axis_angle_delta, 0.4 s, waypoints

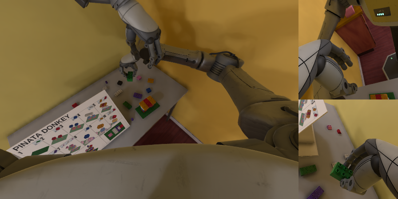R 575 78 228, -1 0 -100, 9 100 0, 25, tips 15 30 134, 26 71 135, 7 72 135, -11 47 60. L 420 -7 463, 0 0 -100, 57 82 0, 42, tips 14 -22 134, 26 -80 135, 7 -80 135, -11 -43 71. Base. Camera 123 -5 712, 49 -4 -87, -7 -100 0

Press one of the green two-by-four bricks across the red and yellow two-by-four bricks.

right position: -5.3 -4.9 -5.6; rotation: -0.01 -0.01 -1.00 28.5; gripper: 1.1; thumb: -0.1 3.4 -1.4; index: -0.3 -1.9 -0.6; middle: -0.1 -1.7 -0.7; ring: 0.0 0.0 0.0
left position: 0.0 0.0 0.0; rotation: 0.99 -0.13 0.00 0.1; gripper: 4.2; thumb: 0.0 0.0 0.0; index: 0.0 0.0 0.0; middle: 0.0 0.0 0.0; ring: 0.0 0.0 0.0
base: 0.0 0.0 0.0
